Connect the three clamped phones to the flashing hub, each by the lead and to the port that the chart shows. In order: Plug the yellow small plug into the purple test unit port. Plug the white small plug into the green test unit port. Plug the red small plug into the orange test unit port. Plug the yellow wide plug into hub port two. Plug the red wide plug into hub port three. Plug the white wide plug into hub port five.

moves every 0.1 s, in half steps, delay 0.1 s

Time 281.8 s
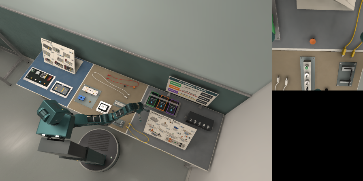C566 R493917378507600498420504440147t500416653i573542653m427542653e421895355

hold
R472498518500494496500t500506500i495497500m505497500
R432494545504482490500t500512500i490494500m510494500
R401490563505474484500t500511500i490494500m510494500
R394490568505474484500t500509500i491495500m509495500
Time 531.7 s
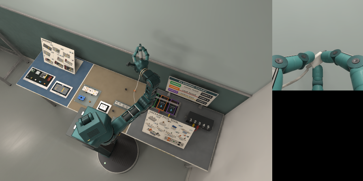C566 R501744427494483598587451496014t500485651i513508651m485509651e509810360

Rt499514493m514484490 B574500500
Rt499514493m514484490 B574500500
Rt499514493m514484490 B574500501
Rt499514493m514484490 B573500501
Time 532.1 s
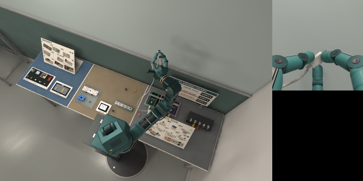C566 R530744415494483598587451496014t500485651i513508651m485509651e538810348

Rt499514493m514484490 B571500500
Rt499514493m514484490 B569500500
Rt499514493m514484490 B566500500
Rt499514493m514484490 B563500500
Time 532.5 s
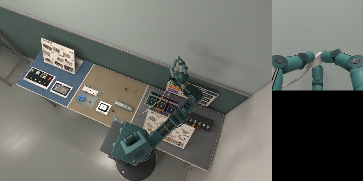C566 R558744402494483598587451497014t500485651i513508651m485509651e566810336

Rt499514493m514484490 B559500500
Rt499514493m514484490 B554500500
Rt499514493m514484490 B548500500
Rt499514493m514484490 B543500500
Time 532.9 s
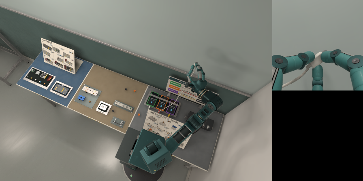C566 R582744392494483598587451497014t500485651i513508651m485509651e589810326

Rt499514493m514484490 B537500500
Rt499514493m514484490 B531500500
Rt499514493m514484490 B525500500
Rt499514493m514484490 B518500500
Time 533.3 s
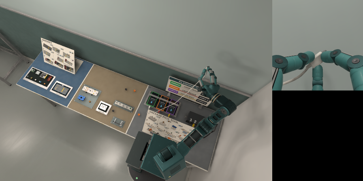C566 R597744386494483598587451497014t500485651i513508651m485509651e604810319

Rt499514493m514484490 B510500500
Rt499514493m514484490
Rt499514493m514484490
Rt499514493m514484490
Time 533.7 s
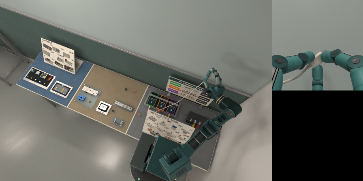C566 R602744384494482598587451497014t500485651i513508651m485509651e609810317

Rt499514493m514484490
Rt499514493m514484490
Rt499514493m514484490
Rt499514493m514484490
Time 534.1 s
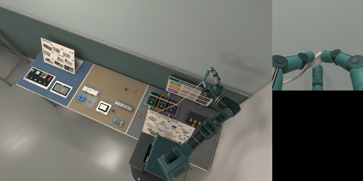C566 R601744384494483598587451497014t500485651i513508651m485509651e609810317

Rt499514493m514484490
Rt499514493m514484490
Rt499514493m514484490
Rt499514493m514484490
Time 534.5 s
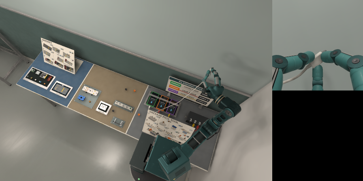C566 R601744384494483598587451497014t500485651i513508651m485509651e609810317

Rt499514493m514484490
Rt499514493m514484490
Rt499514493m514484490
Rt499514493m514484490
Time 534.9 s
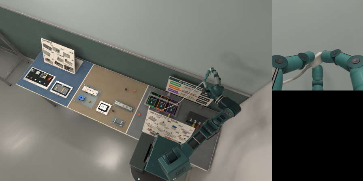C566 R601744384494483598587451497014t500485651i513508651m485509651e609810317

Rt499514493m514484490
Rt499514493m514484490
Rt499514493m514484490
Rt499514493m514484490
R504506493502502497500t499514493m514484490
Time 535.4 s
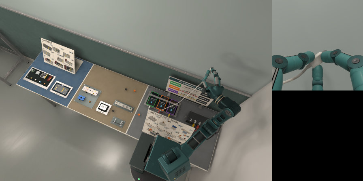C566 R601744384494483598587451497014t500485651i513508651m485509651e609810317

R511520483507506493500t499514493m514484490
R520536468509512489500t499514493i499500500m514484490
R529548454511518486500t499514493m514484490
R539562442512522481500t499514493m514484490
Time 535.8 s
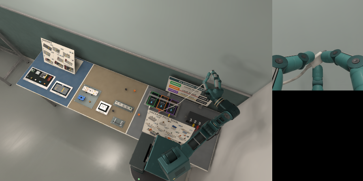C566 R603748381498479598584447491014t500485651i513508651m485509651e610816315

R545576432513526480500t499514493m514484490
R549586425513530480500t499514492i499500499m515484489
R550592420511532483500t499516491i496498498m517482487
R548596424505530489500t499518490i494497497m519481485
